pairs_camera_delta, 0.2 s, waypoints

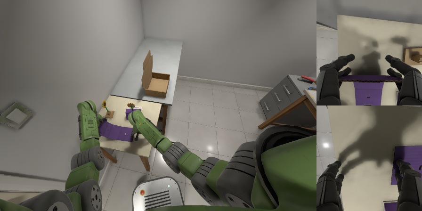R -122 221 876, 1 60 80, -99 -9 9, 126, tips 18 -74 147, 18 73 147, -18 73 147, -18 -74 147. L -422 164 860, -9 59 80, 13 -79 60, 72, tips 18 46 147, 18 -42 147, -18 -54 146, -18 54 146. Base. Camera 850, 0 -60 -80

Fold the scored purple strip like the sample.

R: position x=+3 y=+7 z=+5 rotation rx=-0.6 ry=+1.6 rz=-1.8 grip=-10 thumb thumb_x=+0 thumb_y=+0 thumb_z=+0 index index_x=+0 index_y=-5 index_z=+2 middle middle_x=+0 middle_y=-5 middle_z=+2 ring ring_x=+0 ring_y=+0 ring_z=+0 | L: position x=+2 y=-10 z=-13 rotation rx=-0.5 ry=+2.0 rz=-1.5 grip=-28 thumb thumb_x=+0 thumb_y=-11 thumb_z=-1 index index_x=+0 index_y=+16 index_z=-2 middle middle_x=+0 middle_y=+26 middle_z=-1 ring ring_x=+0 ring_y=-27 ring_z=-1 | base forward=+0 left=+0 turn_left=+0.0
